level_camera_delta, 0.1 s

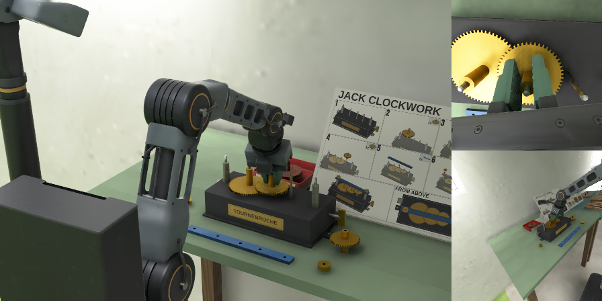R 89 777 1599, 15 92 37, 93 0 -37, 16. Base. Camera 893, -1 41 91, 100 3 0

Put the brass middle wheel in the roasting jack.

R500500500500500500524
